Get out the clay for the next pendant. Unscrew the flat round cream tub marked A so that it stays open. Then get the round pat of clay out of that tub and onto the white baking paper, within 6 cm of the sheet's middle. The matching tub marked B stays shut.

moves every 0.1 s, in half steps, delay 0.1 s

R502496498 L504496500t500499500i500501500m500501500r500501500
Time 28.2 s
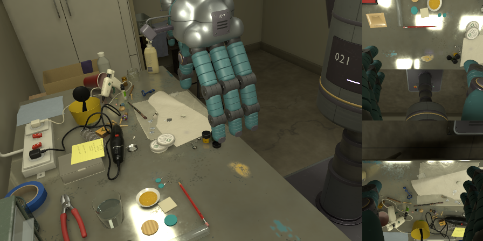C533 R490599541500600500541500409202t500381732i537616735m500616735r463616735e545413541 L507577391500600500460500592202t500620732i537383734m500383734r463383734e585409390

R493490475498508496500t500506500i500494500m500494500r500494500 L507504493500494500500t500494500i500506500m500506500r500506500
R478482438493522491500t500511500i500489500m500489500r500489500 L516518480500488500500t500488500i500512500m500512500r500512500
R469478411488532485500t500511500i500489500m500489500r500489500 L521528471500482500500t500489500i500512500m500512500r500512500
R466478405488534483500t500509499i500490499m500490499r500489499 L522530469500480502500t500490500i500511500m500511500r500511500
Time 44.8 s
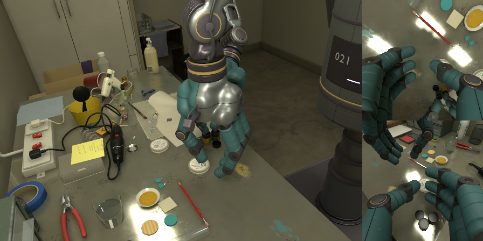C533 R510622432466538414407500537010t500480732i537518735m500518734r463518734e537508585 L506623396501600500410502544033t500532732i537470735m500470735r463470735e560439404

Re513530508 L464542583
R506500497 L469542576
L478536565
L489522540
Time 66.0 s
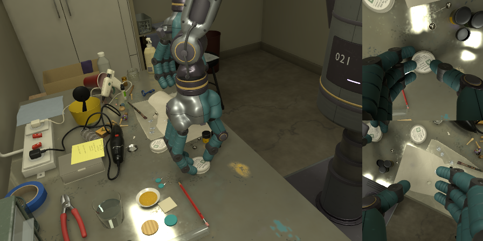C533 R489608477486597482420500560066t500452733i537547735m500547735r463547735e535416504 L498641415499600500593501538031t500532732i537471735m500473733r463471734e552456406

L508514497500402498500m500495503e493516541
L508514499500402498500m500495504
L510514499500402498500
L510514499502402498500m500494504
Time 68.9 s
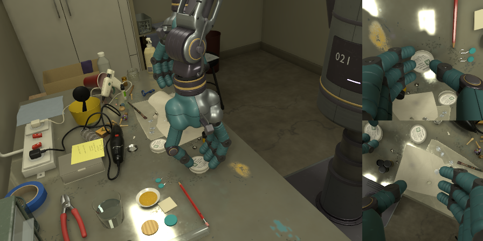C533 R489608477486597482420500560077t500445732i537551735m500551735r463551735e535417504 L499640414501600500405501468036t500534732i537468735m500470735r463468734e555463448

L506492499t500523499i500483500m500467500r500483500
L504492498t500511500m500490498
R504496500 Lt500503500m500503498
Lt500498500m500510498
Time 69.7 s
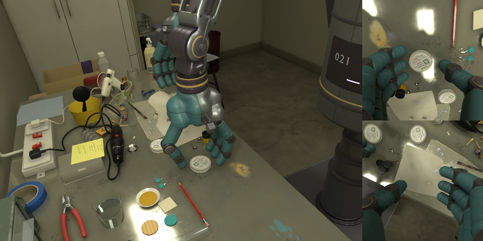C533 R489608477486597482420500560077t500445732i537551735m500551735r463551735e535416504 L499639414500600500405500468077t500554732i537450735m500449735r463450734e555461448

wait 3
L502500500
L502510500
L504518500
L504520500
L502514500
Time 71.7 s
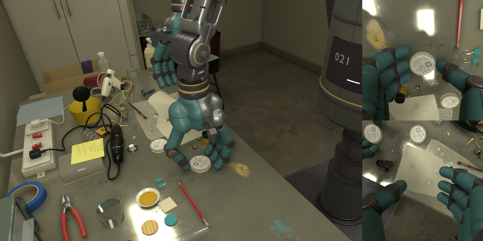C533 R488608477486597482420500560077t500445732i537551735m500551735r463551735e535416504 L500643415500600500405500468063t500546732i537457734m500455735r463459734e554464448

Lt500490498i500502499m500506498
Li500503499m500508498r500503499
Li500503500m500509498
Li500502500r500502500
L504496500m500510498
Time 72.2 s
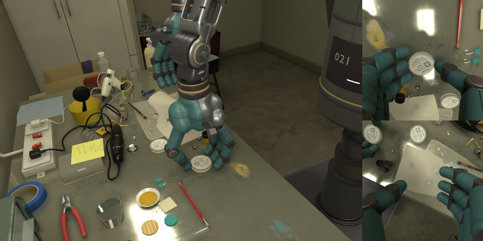C533 R488608477486597482420500560077t500445732i537551735m500551735r463551735e535416504 L500643415500600500405500468061t500543731i537460733m500453735r463462733e554464448

L504488500
L504478500
L502458498
L503448496
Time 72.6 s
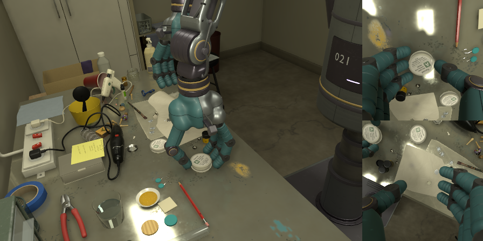C533 R488608477486597482420500560077t500445732i537551735m500551735r463551735e535416504 L500641415500600500405500468061t500543731i537461733m500453735r463462733e555463448

L502458496
hold
L504498498
hold
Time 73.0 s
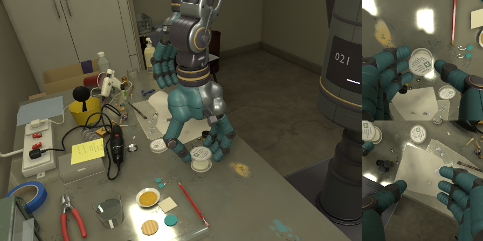C533 R488608477486597482420500560077t500445732i537551735m500551735r463551735e535416504 L500635415500600500405500468061t500543731i537461733m500453735r463462733e557457449

hold
hold
L504496498
hold
hold
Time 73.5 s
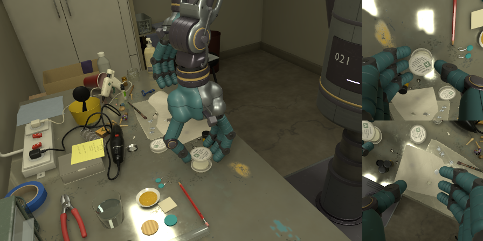C533 R488608477486597482420500560077t500445732i537551735m500551735r463551735e535416504 L500635415500600500405500468061t500543731i537461733m500453735r463462733e557457449

hold
L526488469
L549480436
L562484416502500500500
L563496420
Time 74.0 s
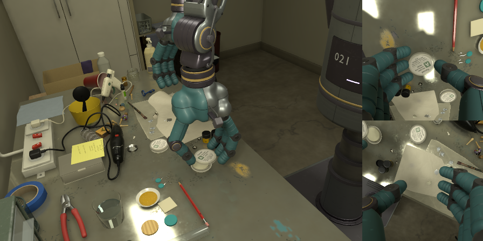C533 R488608477486597482420500560077t500445732i537551735m500551735r463551735e535416504 L506633407500600499405500468061t500543731i537461733m500453735r463462733e556451440

L561514424502500496500
L556528433
L544536448502498496500
L530540466
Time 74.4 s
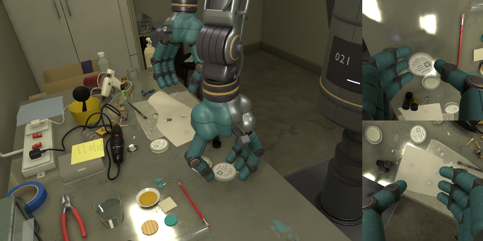C533 R489608477486597482420500560077t500445732i537551735m500551735r463551735e535416504 L517636393501600501405501469061t500543731i537461733m500453735r463462733e555450428

L516536484500500498500
L509526493
L504512498
hold
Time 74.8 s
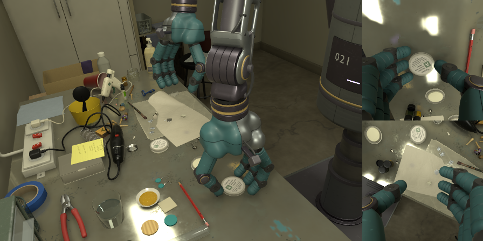C533 R488608477486597482420500560077t500445732i537551735m500551735r463551735e535416504 L521643389502600501405503468061t500542731i537461733m500453735r463462733e552456422

hold
hold
hold
Le496516517
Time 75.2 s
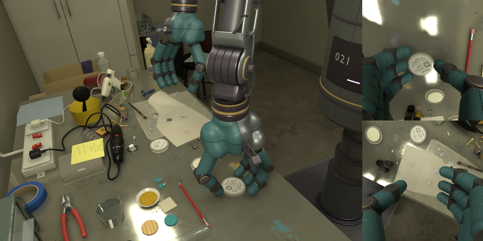C533 R488608477486597482420500560077t500445732i537551735m500551735r463551735e535416504 L521644389502600501405502468061t500542731i537461733m500453735r463462733e552455421

Lm500512498e494524533
Le494530547
Le494534551
L506504499e496534553
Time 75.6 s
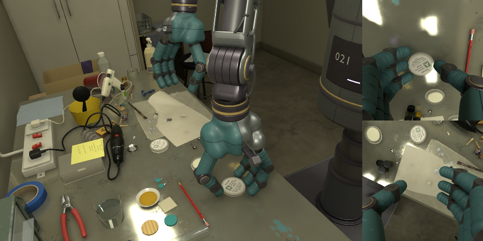C533 R488608477486597482420500560077t500445732i537551735m500551735r463551735e535416504 L521644389502600501405502468061t500542731i537461733m500453735r463462733e552458428

Le497538555
Le497542559
Le497546557
Le499546559
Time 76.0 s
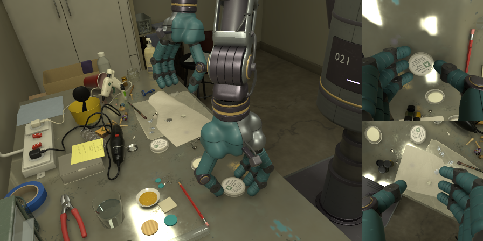C533 R489608477486597482420500560077t500445732i537551735m500551735r463551735e535416504 L521644389501600501405502468061t500542731i537461733m500453735r463462733e552462437

Le501548558
Le503550560
Le503556558
Le505558558
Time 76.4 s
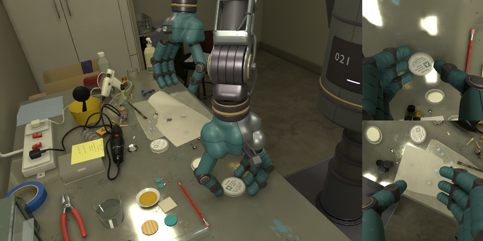C533 R489608477486597482420500560077t500445732i537551735m500551735r463551735e535416504 L521643389501600501405502468061t500542731i537461733m500453735r463462733e553469448

Le507560556
Le508560553
Le507560545
Le509564545
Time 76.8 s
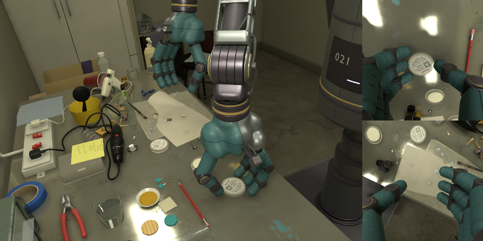C533 R488608477486597482420500560077t500445732i537551735m500551735r463551735e535417504 L521643389501600501405501468061t500542731i537461733m500453735r463462733e554476456

Le511566545
Le513566543
L506504499e512570537
Le514570535
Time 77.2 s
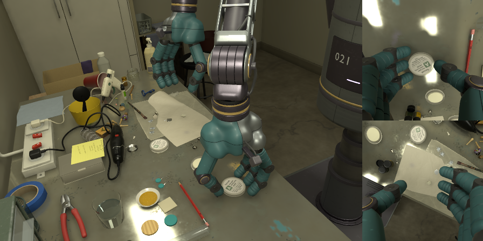C533 R488608477486597482420500560077t500445732i537551735m500551735r463551735e535416504 L520643389501600501405501468061t500542731i537461733m500453735r463462733e557487466

Le516570532
Le518570530
Le517572524
Le519572522
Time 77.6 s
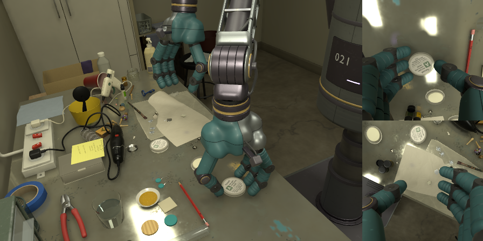C533 R488608477486597482420500560077t500445732i537551735m500551735r463551735e535416504 L521643389501600501405501468061t500543731i537461733m500453735r463462733e562502475

Le520576520
Le520574514
Le519572510
L506504501e517560506
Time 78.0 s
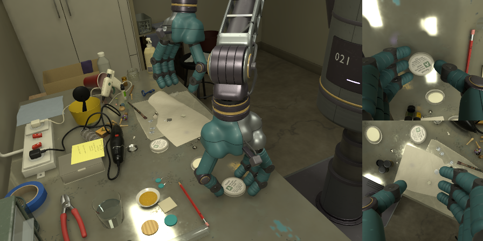C533 R488608477486597482420500560077t500445732i537551735m500551735r463551735e535416504 L520643389501600500405501468061t500543731i537461733m500453735r463462733e566515480

R506500485 Lt500497500m500507499e510540501
R509504457502498500500e495510428 L506500499t500499500m500501500
R512510432506496497500e503514371 L504500500t500501500i500499500m500499500r500499500
R512512418508494497500e513518341 Li500498500m500498500r500498500
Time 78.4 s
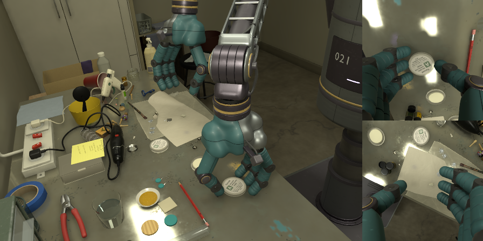C533 R490609470487598482419500559078t500445732i537551735m500551735r463552735e535417493 L521643389501600500405501468063t500543731i537461733m500452735r463462733e568520481

R515512422508494497500e520524345 Lt500502500i500497500m500498500r500497500
R515514426506494497500e523528358 Lt500504500i500496500m500498500r500496500
R513514426506494499500e531534359 L506480497t500510500i500492500m500494499r500491500
R515518426508494497500e538540361 L511442489t500511501i500493501r500491501e492474497
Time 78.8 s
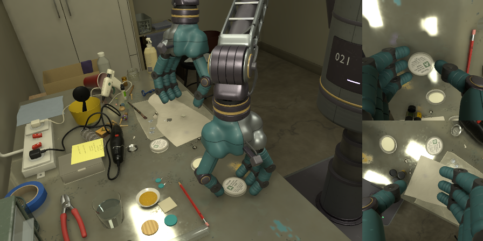C533 R492613455491599486417500556078t500445732i537551735m500551735r463552735e540422463 L521642389502600501405502468069t500546731i537456734m500449735r463457733e568519481

R515518424508494497500e548548359 L517410476t500508501i500494501m500498500r500493501e487458495
R515518428508494497500e557558356 L530404462t500503501m500502500e482454486
R512520434506494499500e559562368 L539422455m500504500r500498500e479466478
R510518448506494499500e559564384 L537444455e481476474
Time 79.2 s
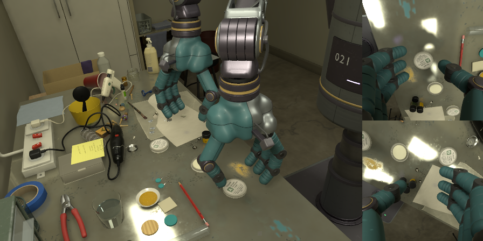C533 R495617442494599490415500553078t500445732i537551735m500551735r463552735e549429441 L525627383501600501405501468078t500554732i537451734m500447735r463451734e567513482

R509516461e565574387 L532462462r500499500e481486474
R505506475502498502500e551558419 L530468464e483490474
R503500490e524530463 L525474471e487494479
R500496500e501508494 L514484486
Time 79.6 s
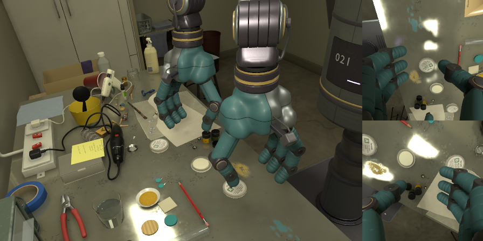C533 R496620435495600493414499551078t500445732i537551735m500551735r463552735e562442419 L532619375501600501405502468076t500554732i537450734m500449735r463450734e564508478

Re494504501
hold
hold
hold
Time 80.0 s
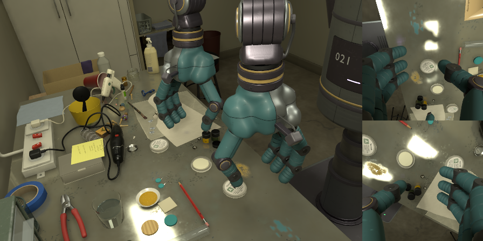C533 R496620435495600493414499551078t500445732i537551735m500551735r463552735e562442418 L533618374502600501405502468076t500554732i537450734m500449735r463450734e563507477

R502496500
R502496502 L498498502
hold
R502496502
hold
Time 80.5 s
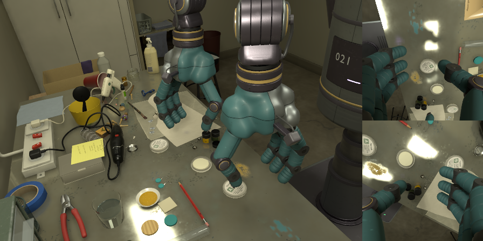C533 R496620435495600493414499551078t500445732i537551735m500551735r463552735e562442418 L532619374502600501405502468076t500554732i537450734m500449735r463450734e563507477

hold
R508502483502486500500 L511488489500514500500e490482487
R512506464504472500500 L519482478500528500500e481454474
R513510454506464499500 L524478469500534502500e478448468
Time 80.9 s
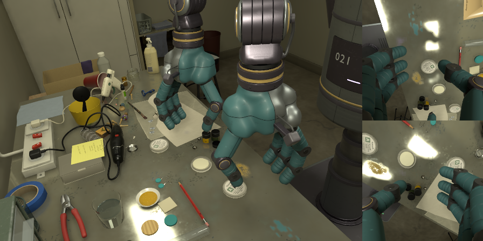C533 R497621432496600493409499542078t500445732i537551735m500551735r463552735e563443417 L534617372502600501403502478076t500554732i537450735m500449735r463450734e562503475

R513510458506464499500 L528480466500534500500e485482476
R510512463504466500500 L526478469500534500500e489508479
R508512467504466500500 L525478471500532500500e489512479
R509516471504466500500 L525480471500532500500e489508479
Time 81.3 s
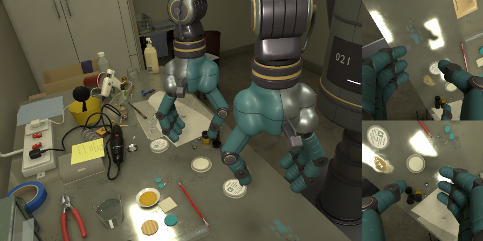C533 R498624424498600496402499518078t500445732i537551735m500551735r463552735e567448412 L539613366501600501400501503076t500554732i537450735m500449735r463450734e559500471

R511518471504466498500 L525480471500532500500e492524481
R507516473504466500500 L525478471500532500500e494530485
R509522477504470500500 L525482471500532500500e496546484
R507526475502480500500 L524480469500534500500e495552478
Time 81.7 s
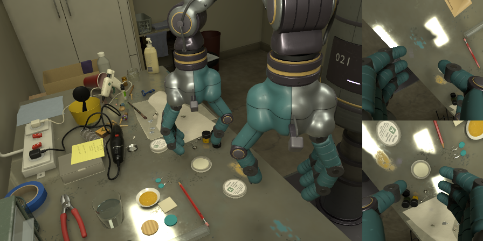C533 R500628419500600499400500495078t500445732i537551735m500551735r463552735e568452410 L543610360501600500403501524076t500554732i537450735m500449735r463450734e558504469

R508534479 L527482471500534500500e497560478
R506524485 L525482471500532502500e495544474
L523482473500530502500
L516486484500518500500
